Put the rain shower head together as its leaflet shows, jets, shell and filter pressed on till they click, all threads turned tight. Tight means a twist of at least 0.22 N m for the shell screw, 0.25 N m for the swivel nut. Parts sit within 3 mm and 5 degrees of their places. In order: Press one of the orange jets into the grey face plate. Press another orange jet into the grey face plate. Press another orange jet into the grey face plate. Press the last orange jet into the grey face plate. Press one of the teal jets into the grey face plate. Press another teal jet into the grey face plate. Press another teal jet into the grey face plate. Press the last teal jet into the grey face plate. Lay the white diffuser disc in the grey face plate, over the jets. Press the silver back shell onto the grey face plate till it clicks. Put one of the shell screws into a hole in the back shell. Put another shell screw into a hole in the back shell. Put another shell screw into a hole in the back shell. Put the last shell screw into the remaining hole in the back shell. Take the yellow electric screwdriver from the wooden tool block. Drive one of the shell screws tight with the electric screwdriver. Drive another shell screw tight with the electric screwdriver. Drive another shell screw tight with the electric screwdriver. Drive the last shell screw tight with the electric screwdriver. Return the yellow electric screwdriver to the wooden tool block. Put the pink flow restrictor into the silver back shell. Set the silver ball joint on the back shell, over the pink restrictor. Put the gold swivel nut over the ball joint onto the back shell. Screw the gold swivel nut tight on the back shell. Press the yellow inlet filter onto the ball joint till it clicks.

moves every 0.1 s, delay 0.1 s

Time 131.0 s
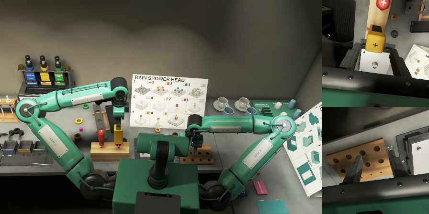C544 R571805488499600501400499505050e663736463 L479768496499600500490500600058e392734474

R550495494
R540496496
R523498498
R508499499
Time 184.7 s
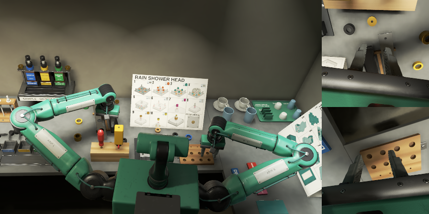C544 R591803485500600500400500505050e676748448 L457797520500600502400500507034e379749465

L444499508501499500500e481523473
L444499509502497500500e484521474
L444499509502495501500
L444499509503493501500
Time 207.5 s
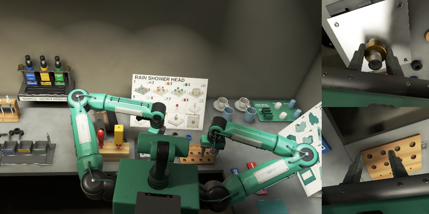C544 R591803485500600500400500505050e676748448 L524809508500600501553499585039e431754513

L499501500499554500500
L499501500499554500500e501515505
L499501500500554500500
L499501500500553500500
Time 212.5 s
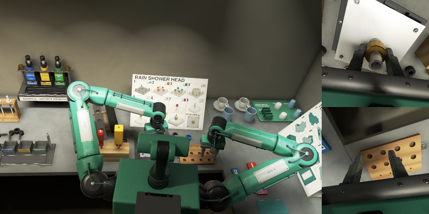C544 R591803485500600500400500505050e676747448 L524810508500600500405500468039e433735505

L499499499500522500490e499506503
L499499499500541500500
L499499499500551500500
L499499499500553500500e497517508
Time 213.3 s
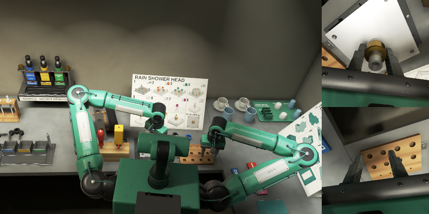C544 R591803485500600500400500505050e676747448 L524810508500600501435499576039e432746510

L499499499499553499500e498515505
L499500499500552500500
L499500499500553500500
L499500499499553500500
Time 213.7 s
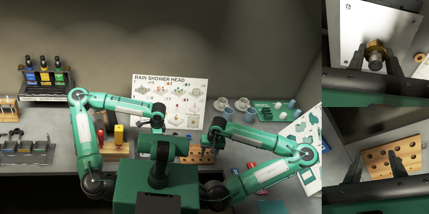C544 R591803485500600501400500505050e676747448 L524810508500600501507499600039e431753512

L499499500499553500500e500513504
L499499500499553500500
L499500500500553500500
L499500500500553500500e502513504
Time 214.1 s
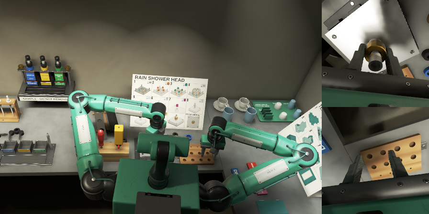C544 R591803485500600500400500505050e676747448 L524810508500600500575500566039e431759514

L500500500500553500500
L500500500500552500500
L500500500500553500500e503511503
L500500500500553501500
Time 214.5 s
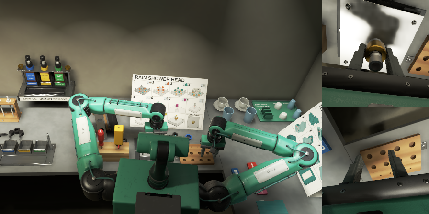C544 R591803485500600500400500505050e676747448 L524810507501600500600499494039e432764515

L500499500500552500500
L500499500500553500500e504512503
L500499500500553500500
L500499500500550500500e502509502
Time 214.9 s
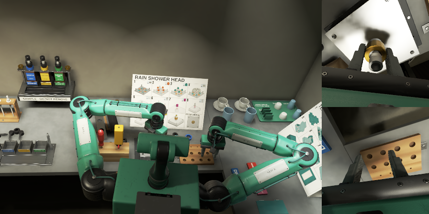C544 R591803485500600500400500505050e676747448 L524810508500600500566500425039e433769517

L500499500500531500500
L500499500500512500500
hold
hold
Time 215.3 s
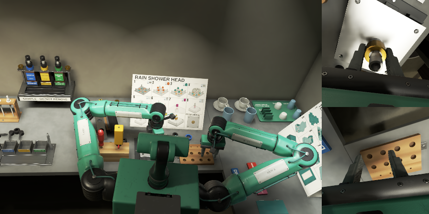C544 R591803485500600500400500505050e676747448 L524810508500600500533500406039e433771517

L500499500500477500511
L500499500500456500500e499490498
L500499499500447501500
L499499498500447501500
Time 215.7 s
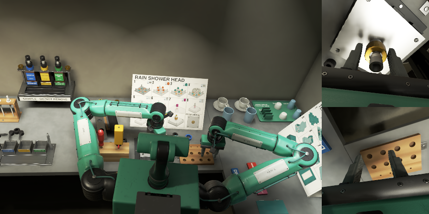C544 R591803485500600500400500505050e676748448 L524810508500600500568500427050e433767516

L499499498500447500500e497488497
L499500499500447500500
L499499499501448500500
L499499499500448500500
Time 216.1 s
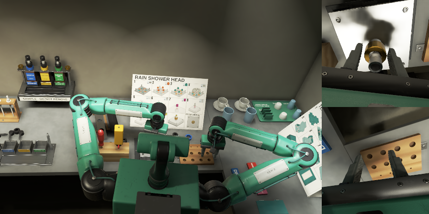C544 R591803485500600500400500505050e676748448 L524810508500600500600500497050e432763515

L499499499500448500500e499488497
L499499499500448500500
L499499499500447500500
L499500499500447500500e500487496
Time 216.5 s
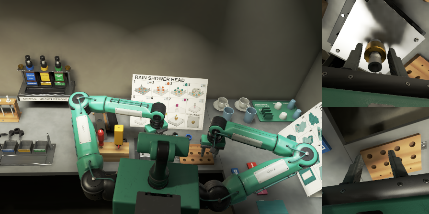C544 R591803485500600500400500505050e676747448 L524810508500600500574500568050e431758514

L499499499500447501500
L499499499500447501500
L499499499501447500500e500488496
L499499499501447500500e500485495
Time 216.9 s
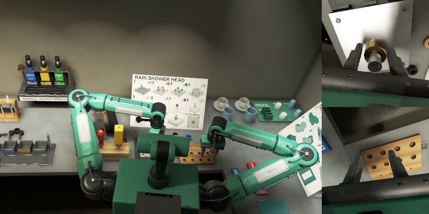C544 R591803485500600500400500505050e676747448 L524810508500600500504500600050e431752512

L499499499500448500500
L500499499500447500500e501485495
L499500499500447500500
L499499499500448500500e501483493
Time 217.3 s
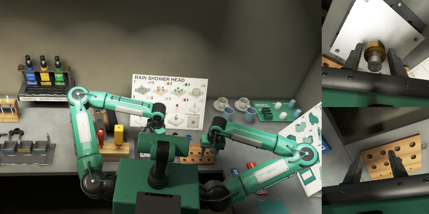C544 R591803485500600500400500505050e676747448 L524810508500600500433500574050e432745510

L499499499500448500500
L499499499500447500500
L499499499501447500500
L499499499501451500500e503484493
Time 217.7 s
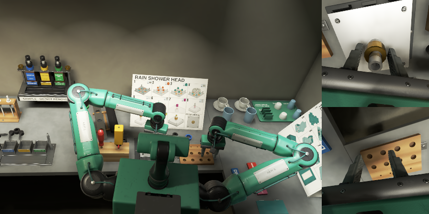C544 R591803485500600500400500505050e676747448 L524810508500600500400500505050e433738507

L499499499500469500500
L499499499500489500500
hold
L499500499500500500460
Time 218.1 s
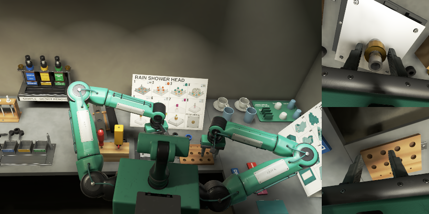C544 R591803485500600500400500505050e676747448 L524810508500600500405500468050e433735505

L499499499500500500460
L499499499500500500460
L499499499500501500490
L499499499500504500490
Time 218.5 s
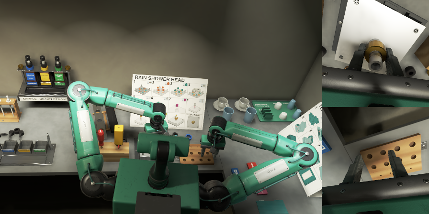C544 R591803485500600500400500505050e676747448 L524810508500600500405500468039e433735505

L499499499500522500490
L499499499500541499500e497514506
L499499499500551499500
L499499499500552500500
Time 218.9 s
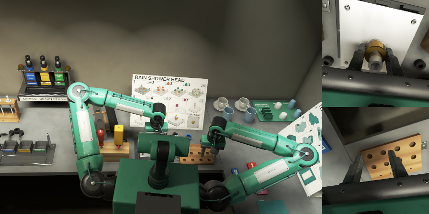C544 R591803485500600500400500505050e676747448 L524810508500600500400500509039e432740508

L499499499500552500500e498517507
L499499499499553499500
L499499499499553500500e498516506
L499499499499553500500
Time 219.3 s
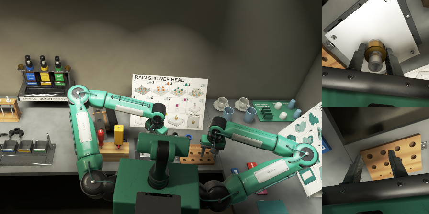C544 R591803485500600500400500505050e676747448 L524810508500600500435500576039e432747510

L499499499500552500500
L499499499500552499500e499513504
L500499499499552500500
L500499499499553500500
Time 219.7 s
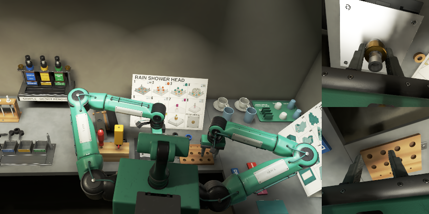C544 R591803485500600500400500505050e676747448 L524810508500600501507499600039e432753512

L499499499499553500500
L499499499499553500500e500513504
L499499499499553500500
L499499499499553500500
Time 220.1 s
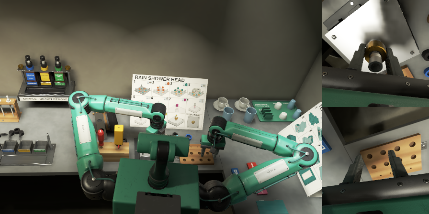C544 R591803485500600500400500505050e676747448 L524810508500600501576500565039e432759514

L499500499500553500500e501512503
L499500499500553500500
L499499500499552500500
L500499500499553500500e502512503
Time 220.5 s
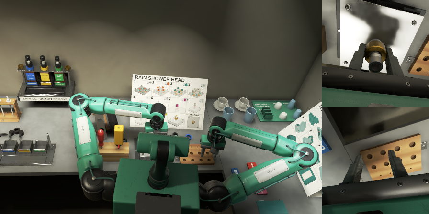C544 R591803485500600500400500505050e676747448 L524810508500600501600500493039e432765516

L500499500500553500500
L500499500500553500500
L499499500500553500500e502510502
L499499500500549500500
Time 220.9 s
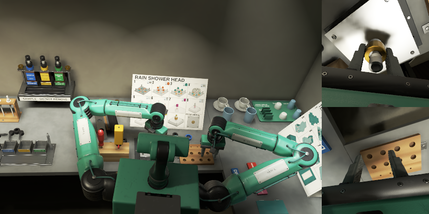C544 R591803485500600500400500505050e676747448 L524810508500600500566500425039e433769517

L499499499500531500500
hold
hold
hold
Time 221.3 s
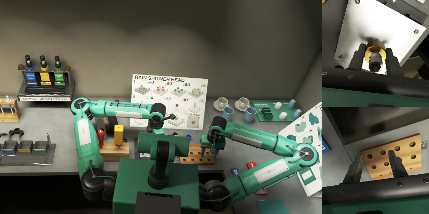C544 R591803485500600500400500505050e676747448 L524810508500600500534500406039e433771517

L500499500500478500512
L500499500500457500500e499489498
L500499499500448500500
L499499498500447500500
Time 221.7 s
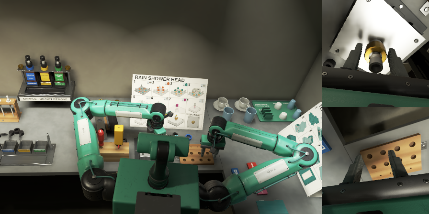C544 R591803485500600500400500505050e676747448 L524810508500600500568500427051e433767516

L499499499500447500500
L498499499500447501500e499490498
L499499499500447500500
L499499499500448500500e500488497
